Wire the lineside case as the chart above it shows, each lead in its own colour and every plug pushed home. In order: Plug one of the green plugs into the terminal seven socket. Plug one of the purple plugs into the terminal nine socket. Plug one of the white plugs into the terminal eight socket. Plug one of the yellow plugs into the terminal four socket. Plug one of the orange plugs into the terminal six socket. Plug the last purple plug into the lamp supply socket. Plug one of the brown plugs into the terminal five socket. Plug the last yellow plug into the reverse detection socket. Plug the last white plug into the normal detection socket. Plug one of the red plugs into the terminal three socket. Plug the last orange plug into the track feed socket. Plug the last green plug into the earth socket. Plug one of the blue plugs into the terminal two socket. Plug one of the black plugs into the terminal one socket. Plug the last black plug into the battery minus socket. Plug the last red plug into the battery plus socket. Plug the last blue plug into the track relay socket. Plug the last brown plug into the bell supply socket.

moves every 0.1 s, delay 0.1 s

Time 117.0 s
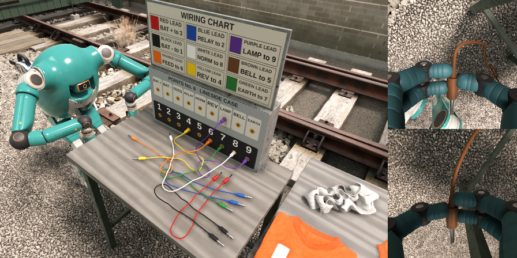C538 R357770535501600500600499491005t500488627i512508630m488511631e293709497 L405770600501600499509499400005t500512628i512492629m488489630e426712672

R500480500e499480503 L500480500e498478502
R500479500e499479503 L500479500e498477502
R500479500e499479503 L500479500e497477501
R500481500e498480504 L500481500e497477502
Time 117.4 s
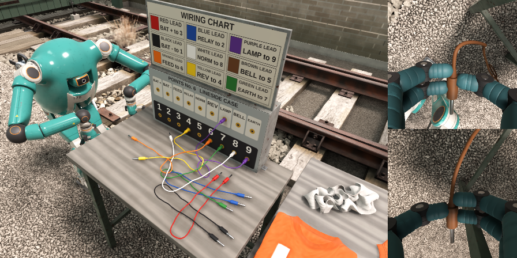C538 R357761535501600500600499491005t500488627i512508630m488511631e292700498 L405761600501600499509499400005t500512628i512492629m488489630e425702672

R500484500e498481505 L499484500e496478502
R499487500e497482506 L499487500e494479502
R499490501500500501500e498487506 L500490500e495484502
R499495501e499494504 L499495501e497491502
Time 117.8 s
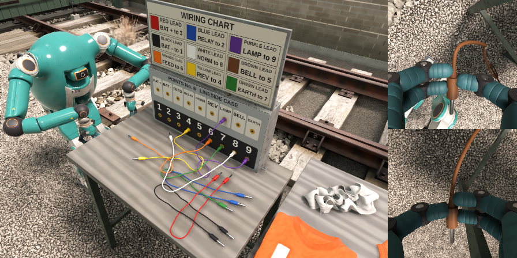C538 R357754535501600500600499491005t500488627i512508630m488511631e291693501 L405754600501600499509499400005t500512628i512492629m488489630e423693673

R499498501e499499502 L499498501500500501500e499497501
L500498500
R500499500
hold
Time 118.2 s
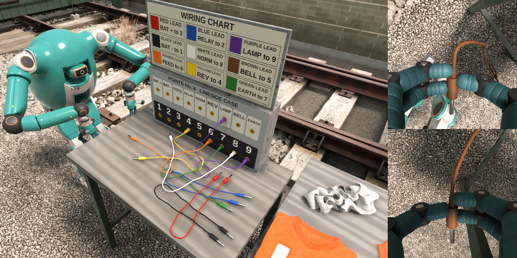C538 R357754536500600500600500491005t500488627i512508630m488511631e291693501 L404754600500600500509500400005t500512628i512492629m488489630e422693673

hold
hold
hold
R501497500 L500498500500499500500
R501489500500497500500 L501490501500494500500
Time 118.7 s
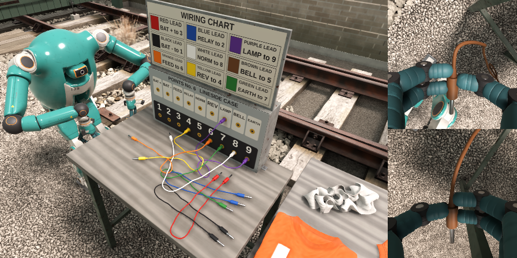C538 R357753536500600500600500491005t500488627i512508630m488511631e291692501 L404753600500600499510499400005t500512628i512492629m488489630e422693673

R500480500500494500500 L502481502500487500500
R500469501500490500500 L503471504500479500500
R502461502500488500500 L505463506500472499500
R502457503500487500500 L507459509501470499500e509481505
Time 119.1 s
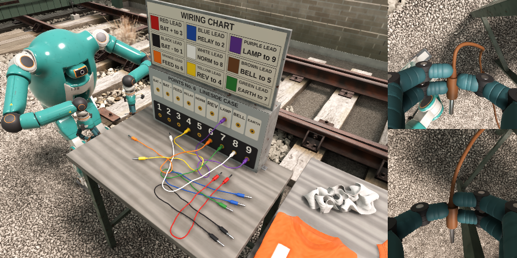C538 R357741536500600500600500505005t500488627i512508630m488511631e293687498 L406741602501600499539499408005t500512628i512492629m488489630e424690675

R502457504500487501500 L508458511501470500500e514471507
R503457505500488501500e515469490 L509457513500471500500e515463510
R503457506501488500500e515464489 L510456514500472500500e513463512
R503457505500489500500e513461491 L511456515500473500500e510460513
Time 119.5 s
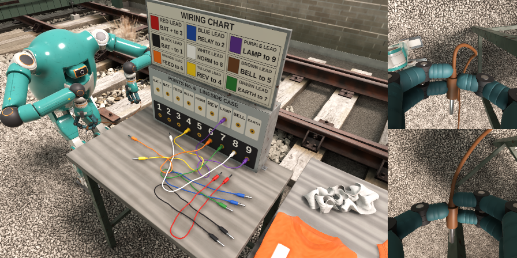C538 R358721538500600500597500524005t500488627i512508630m488511631e299674494 L410722608501600499575499434005t500512628i512492629m488489630e430675679

R503458505500489501500e513459493 L511457515501473501500e507463515
R504457505500489500500e512459495 L512456516501473500500e504460516
R503459506501490500500e510462497 L512457517500474500500e502459518
R503458506501490500500e510463499 L512456516500474500500e499463518
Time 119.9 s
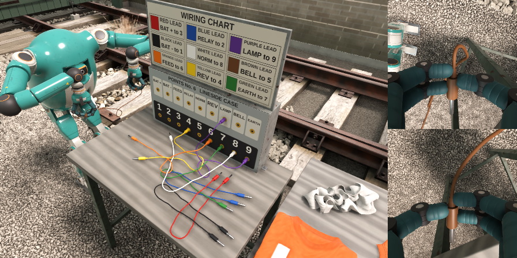C538 R360705541500600500592500538005t500488627i512508630m488511631e303660492 L414705614501600500594499465005t500512628i512492629m488489630e431662685

R503457505500489500500e508463501 L512456516500473500500
R504457505500489500500e508464503 L512456516500473500500
R503458505500489501500e507464504 L512457516501473500500e492465516
R503457505500489501500e507465506 L512457515501473500500
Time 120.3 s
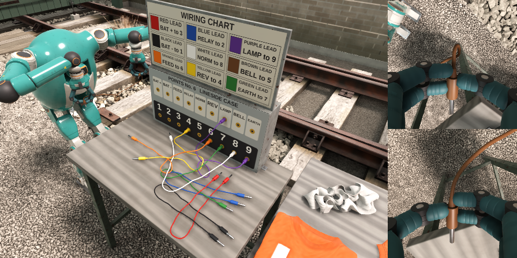C538 R361686543500600500585500553005t500488627i512508630m488511631e307644493 L419686621501600500600499505005t500512628i512492629m488489630e430647693

R503457505500489500500e504464507 L511457514500473500500
R503458505500488500500e503468507 L509458513500472500500e492476509
R503457505500488500500e502468509 L509457512500471500500e491474506
R502458504500487500500e500468510 L507459510500470500500e493477503
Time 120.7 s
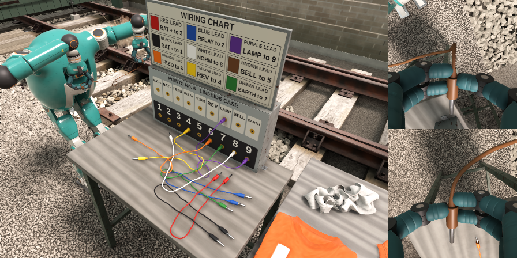C538 R362667545500600500574500567005t500488627i512508630m488511631e309628495 L424666628501600500588500547005t500512628i512492629m488489630e426634698

R501460503500487500500e497468510 L506462508501471500500e495480500
R500467502500490500500e497475509 L504469505501476500500e496482498
R500477501500493500500e498483506 L502478502500483500500e497488497
R501488500501496500500e499491504 L500488500500492500500e499494498
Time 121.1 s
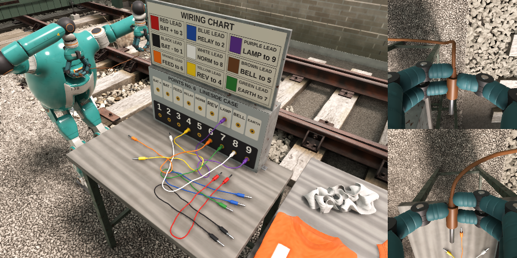C538 R363650546500600500561500579005t500488627i512508630m488511631e308614500 L426650631500600500561500579005t500512628i512492629m488489630e423624699

R501495500 L500496499500498500500
R500500500500500500500
L500500500
hold
hold
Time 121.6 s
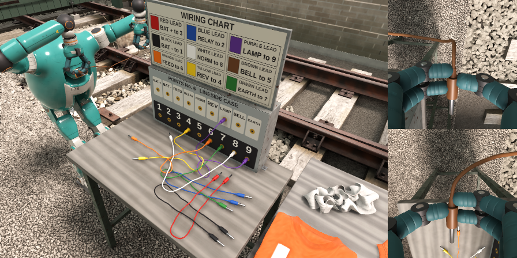C538 R363649546500600501560499580005t500488627i512508630m488511631e308613501 L426649631500600500560500580005t500512628i512492629m488489630e423623698

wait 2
Lt500477482i500520487m500522486 B499498502
B499496504
B498494506
B498493507
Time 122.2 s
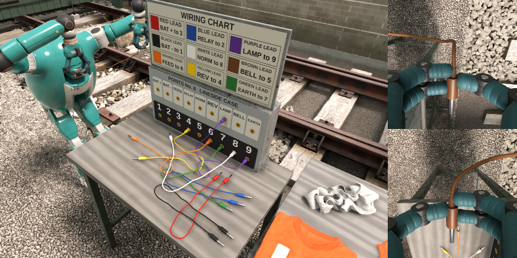C538 R363649546500600500559499581005t500488627i512508630m488511631e308613500 L425649631500600500559500580004t500512628i512493630m488489630e422623698

B498491508
B497490510
B496488512
B496487514
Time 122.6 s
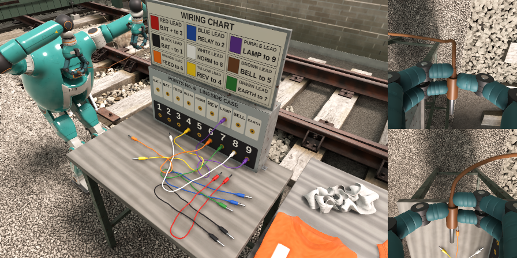C538 R362649545500600501557499582005t500488627i512508630m488511631e308613498 L422649632500600500557500582004t500512628i512493630m488489631e417623699

B496485515
B495484516
B494482518
B494481519
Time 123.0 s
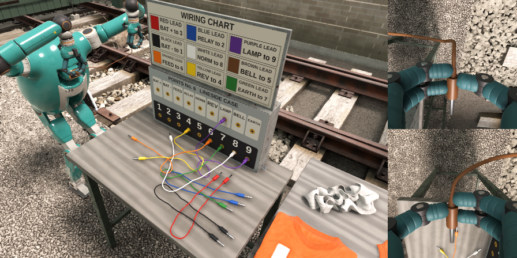C538 R360649544500600500552499585005t500488627i512508630m488511631e309613493 L415649633500600500552500585004t500512628i512493630m488489631e406623700

B494479521
B494477522
B493476523
B493475525
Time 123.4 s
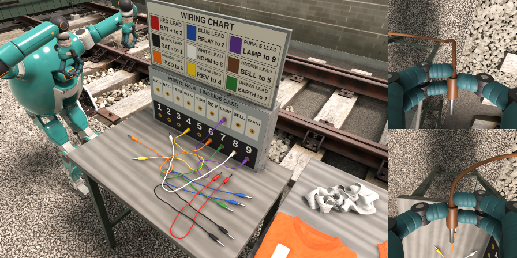C538 R357649541500600501546499589005t500488627i512508630m488511631e310613487 L406649634500600500547500589004t500512628i512493630m488489631e392623701

B493474526
B492473527
B492472528
B492470530
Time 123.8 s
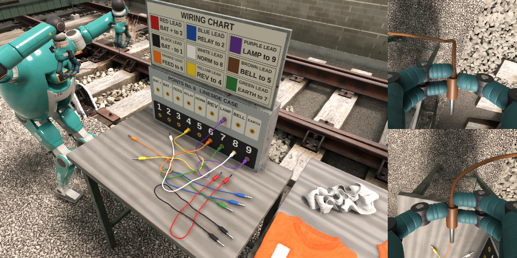C538 R355649538500600500539499592005t500488627i512508630m488511631e312613481 L395649635500600500539500592004t500512628i512493630m488489631e376623700

B491469531
B491468532
B491467533
B491466534
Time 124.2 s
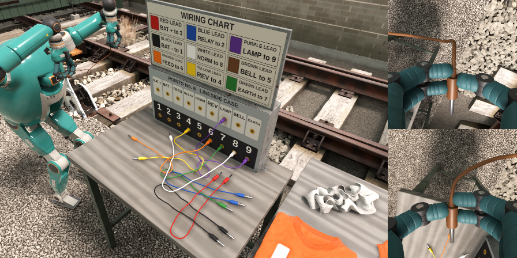C538 R352649535500600500531499595005t500488627i512508630m488511631e314613475 L384649635500600500531500595004t500512628i512493629m488489631e362623699

B490465535
B490464536
B490463536
R500500499 B490463536
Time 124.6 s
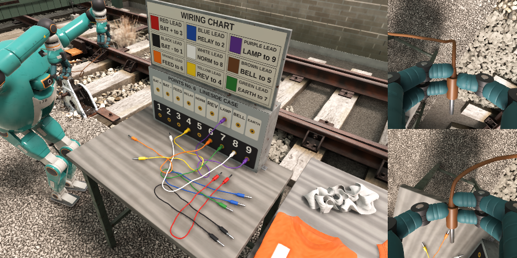C538 R349649531500600500520500598005t500488627i512508630m488511631e318613467 L370649634500600500520500598004t500512628i512493629m488489631e342623694

B489463537
B489462538
B490461539
B490460540
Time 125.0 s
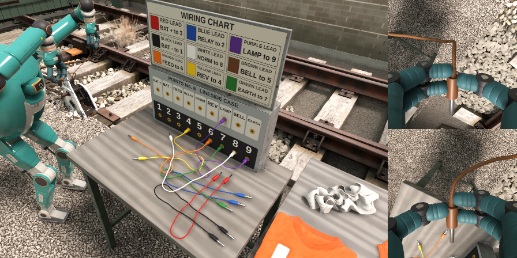C538 R347649526500600500509500600005t500488627i512508630m488511631e323613458 L355649630500600500509500600004t500512628i512493629m488489631e320623687

B489460539
B489460540
B489460540
B489460540
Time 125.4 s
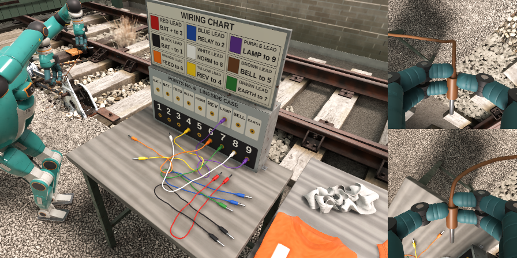C538 R345649519500600501495499600005t500488627i512508630m488511631e332613449 L339649624500600500495500600004t500512628i512493629m488489631e294623674

B489460540
B489459540
B489459540
B489459541
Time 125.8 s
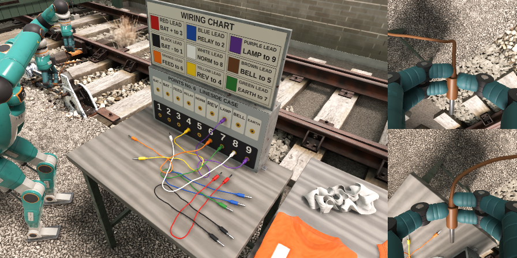C538 R344649514500600500484500599005t500488627i512508630m488511631e338613443 L327649618500600500484500599004t500512628i512493629m488489631e278623664

B489460541
B489460540
B489460539
B489460539
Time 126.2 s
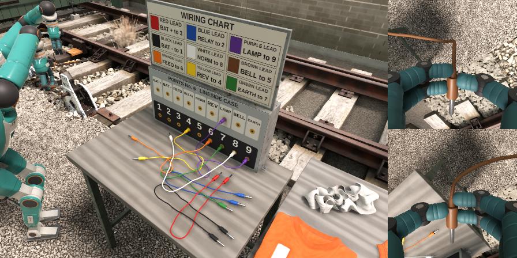C538 R343649507500600500470500595005t500488627i512508630m488511631e348613436 L312649607500600500470500595004t500512628i512493629m488489631e255623645

B489461539
B490462538
B490462538
B490462537
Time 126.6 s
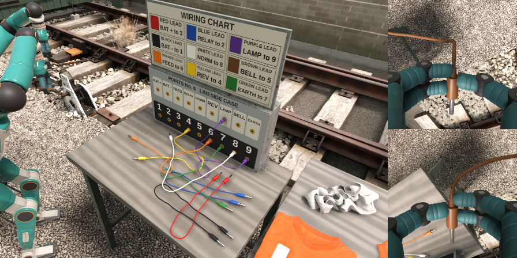C538 R344649502500600500460499592005t500488627i512508630m488511631e355613432 L302649598500600500460500592004t500512628i512493629m488489631e244623632

B490463536
B490464535
B490465535
B490466535
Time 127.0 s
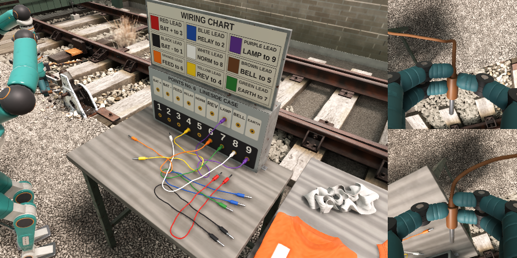C538 R345649497500600500450499587005t500488627i512508630m488511631e364613428 L292649588500600500450500587004t500512628i512493629m488489631e231623614

B491467533
B491468532
B491469531
B491470530
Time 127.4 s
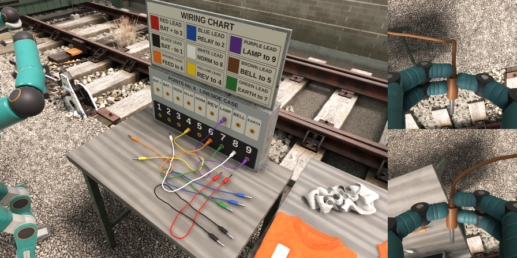C538 R346649492500600500442499581005t500488627i512508630m488511631e372613426 L284649577500600500442500581004t500512628i512493629m488489631e220623597

B492471529
B492472528
B493473526
B493475525
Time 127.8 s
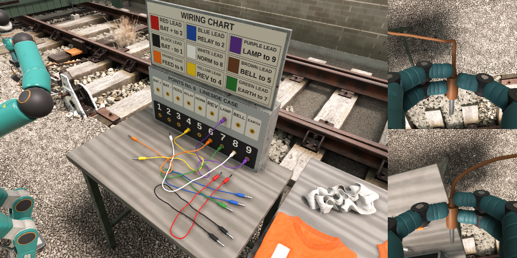C538 R348649488500600500435499576005t500488627i512508630m488511631e379613424 L279649567500600500435500576004t500512628i512493629m488489631e213623581

B493476524
B493477523
B494479521
B494481519
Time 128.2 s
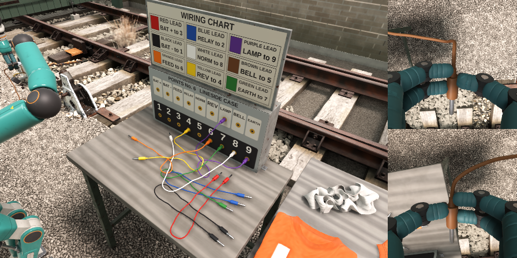C538 R349649485500600500429499571005t500488627i512508630m488511631e386613424 L275649559500600500429500571004t500512628i512493629m488489631e208623568

B495482518
B495483517
B495484516
B496486514
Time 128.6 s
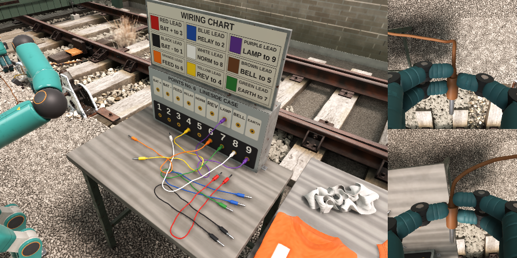C538 R351649482500600500425499566005t500488627i512508630m488511631e392613423 L272649552500600500425500566004t500512628i512493629m488489631e204623555

B497488512
B497490510
B497491509
B498493507
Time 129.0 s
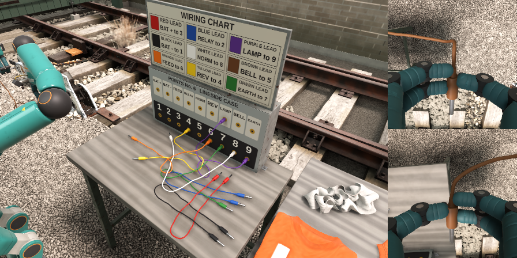C538 R352649481500600500423499564005t500488627i512508630m488511631e394613424 L271649548500600500423500564004t500512628i512493629m488489631e203623550

B498494506
B498496504
B499498502
hold
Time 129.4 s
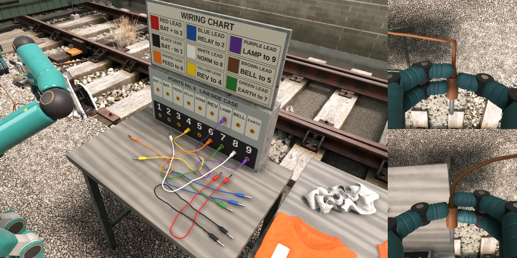C538 R352649480499600500422499563005t500488627i512508630m488511631e395613423 L270649546500600500422500563004t500512628i512493629m488489631e202623546

hold
hold
hold
hold
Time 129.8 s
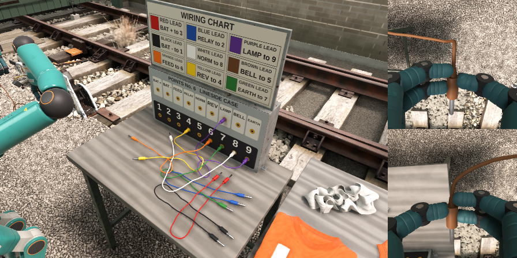C538 R352649480500600500422499563005t500488627i512508630m488511631e396613423 L270649546500600500422500563004t500512628i512493629m488489631e202623546

hold
B500499500
B501497500
B502495500
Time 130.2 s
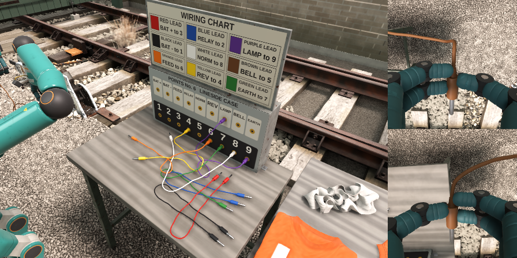C538 R352649480500600500422499563005t500488627i512508630m488511631e396613423 L270649546500600500422500563004t500512628i512493629m488489631e202623546

B502493500
B502490500
B503488500
B504486500
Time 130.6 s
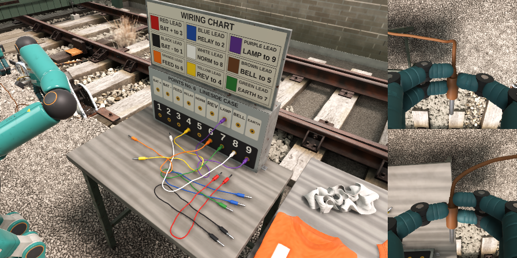C538 R356649478500600500422499563005t500488627i512508630m488511631e400613422 L274649544500600500422500563004t500512628i512493629m488489631e207623544

B505484500
B505481500
B506479500
B506478500
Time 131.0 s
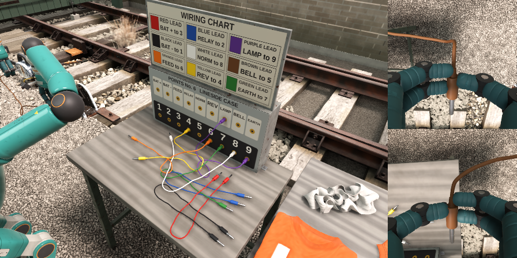C538 R363649476500600500422500563005t500488627i512508630m488511631e405613419 L281649542500600500422500563004t500512628i512493629m488489631e212623542

B507476500
B507474500
B508472500
B508471500
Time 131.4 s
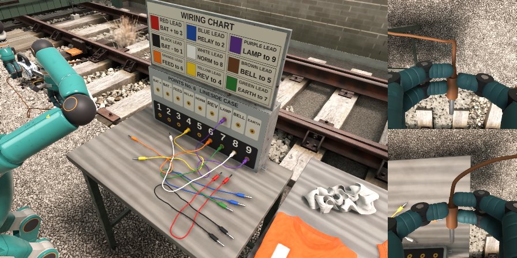C538 R373649471500600500422500563005t500488627i512508630m488511631e416613415 L291649537500600500422500563004t500512628i512493629m488489631e222623537

B509470500
B509468500
B509466500
B509465500
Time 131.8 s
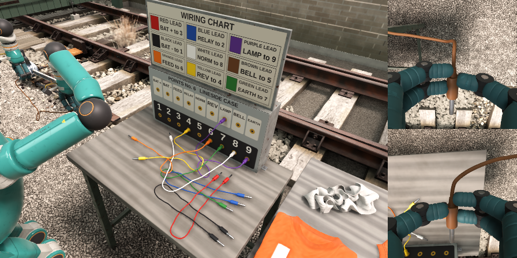C538 R387649466500600500422500563005t500488627i512508630m488511631e429613409 L304649531500600500422500563004t500512628i512493629m488489631e235623532

B510464500
B510464500
B511463500
B511462500
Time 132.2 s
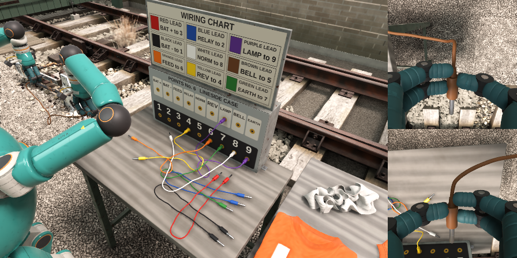C538 R402649459500600500422499563005t500488627i512508630m488511631e444613403 L320649525500600500422500563004t500512628i512493629m488489631e250623525

B511461500
B511461500
B511461500
B511461500
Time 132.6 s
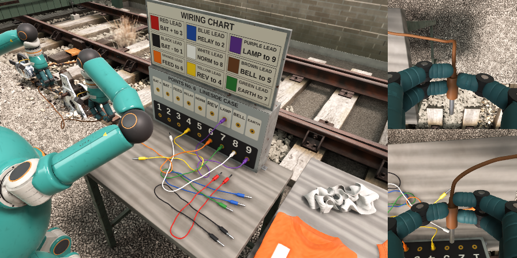C538 R421649451500600500422499563005t500488627i512508630m488511631e464613394 L339649517500600500422500563004t500512628i512493629m488489631e271623517

B511460500
B511460500
B511461500
B510462500
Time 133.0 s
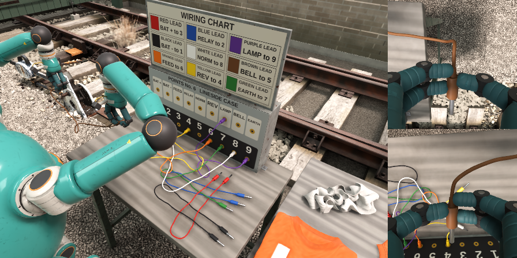C538 R438649444499600500422499563005t500488627i512508630m488511631e481613387 L356649509500600500422500563004t500512628i512493629m488489631e288623510

B510462500
B511462500
B510463500
B510464500
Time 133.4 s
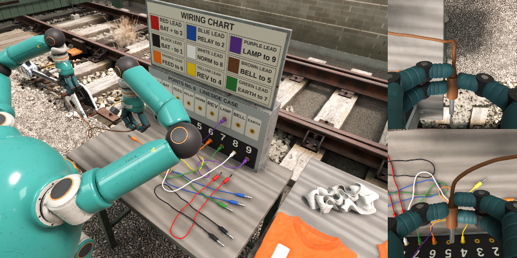C538 R452649438500600500422499563005t500488627i512508630m488511631e493613382 L370649503500600500422500563004t500512628i512493629m488489631e300623504

B510466500
B509467500
B509468500
B509469500
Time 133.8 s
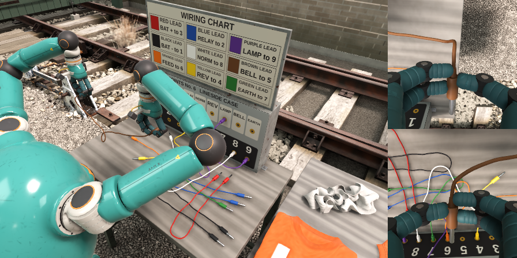C538 R466649432500600500422499563005t500488627i512508630m488511631e508613375 L384649497500600500422500563004t500512628i512493629m488489631e315623498

B508471500
B508472500
B507474500
B507476500
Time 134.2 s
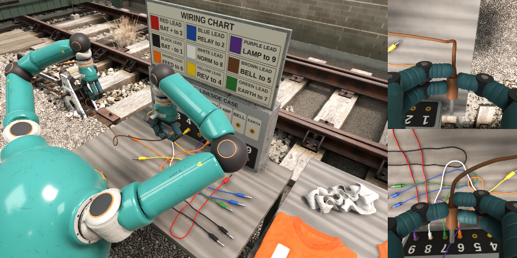C538 R478649426500600500422499563005t500488627i512508630m488511631e521613370 L396649492500600500422500563004t500512628i512493629m488489631e327623493

B506478500
B506479500
B505481500
B504484500
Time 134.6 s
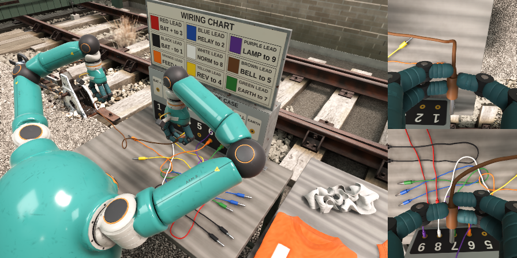C538 R488649422500600500422499563005t500488627i512508630m488511631e530613366 L406649488500600500422500563004t500512628i512493629m488489631e337623488

B504486500
B503488500
B503490500
B502493500
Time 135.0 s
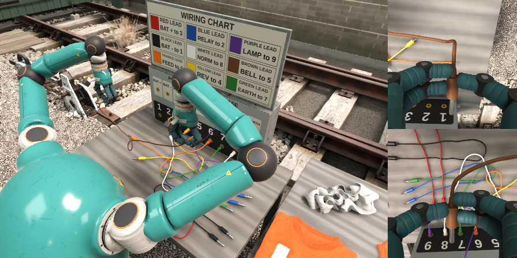C538 R493649420499600500422499563005t500488627i512508630m488511631e537613363 L411649486500600500422500563004t500512628i512493629m488489631e343623486

B502495500
B501497500
hold
hold
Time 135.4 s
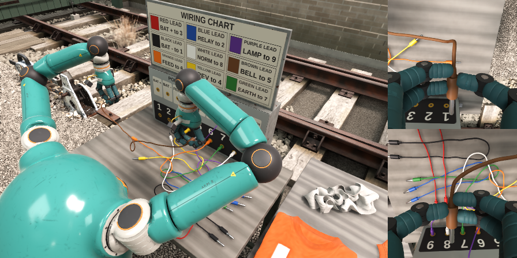C538 R495649419499600500422499563005t500488627i512508630m488511631e539613362 L413649485500600500422500563004t500512628i512493629m488489631e346623485

hold
hold
hold
R493504506 L499508498
R484508514 L496518495
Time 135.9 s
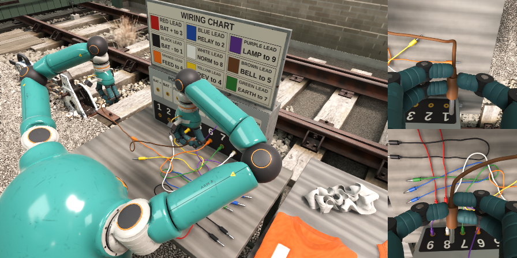C538 R495649419500600500422499563005t500488627i512508630m488511631e539613362 L413649485500600500422500563004t500512628i512493629m488489631e346623485

R476515523501500501500 L494529493500499500500
R472520529502500502500 L494536491
R473524531 L495540490499499499500
R477527532501500502500e487509531 L495540490499499499500
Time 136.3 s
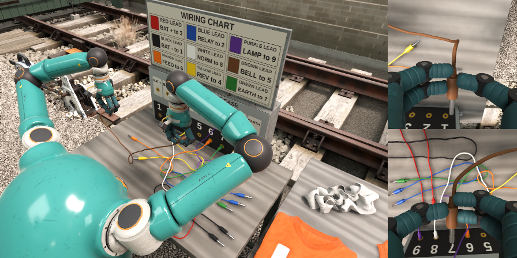C538 R484657430498600502422497563005t500488627i512508630m488511631e534616377 L411663481500600500422500562004t500512628i512493629m488489631e338626482

R480529534502500502500 L495540491500499500500
R483530534 L496539491500499500500
R487532534502499502500 L497539492
R491533534502499502500 L497540493500499499500
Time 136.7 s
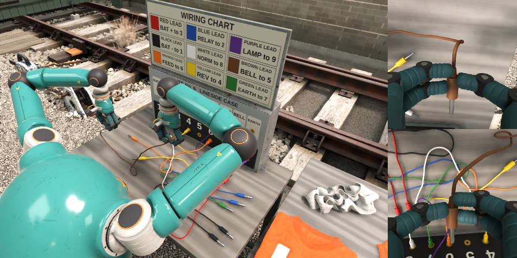C538 R476668443496600503422495563005t500488627i512508630m488511631e529620387 L409679478500600500421500561004t500512628i512493629m488489631e335628480

R497534534502500502500 L498540493
R501533534502500502500 L498540493500499500500
R507533534e491518514 L498541495
R512533534502500501500 L498540497500499500500
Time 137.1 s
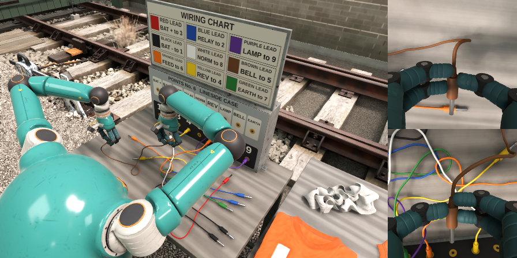C538 R475685460493600505422491562005t500488627i512508630m488511631e523632398 L408700474500600500420501560004t500512628i512493629m488489631e334633481

R518530532502500502500 L499532497
R524528530502500502500 L500523498
R531525528502500501500 L500515500500500499500
R533521525502500501500 L500510501
